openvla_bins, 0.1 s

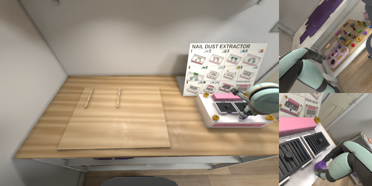R 475 103 472, 0 66 75, 96 -20 18, 8, tips 13 25 104, 13 54 105, 5 37 53. L -331 634 564, 0 66 75, 0 75 -66, 81, tips 13 10 103, 18 -89 104, 3 -89 105. Base. Head 0 38. Camera 1311, 0 -66 -75

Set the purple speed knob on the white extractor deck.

128 129 129 128 128 128 0 128 128 128 128 128 128 128 128 128 128 128 128 128 128 128 255 128 128 128 128 128 128 128 128 128 128 128 128 128 128
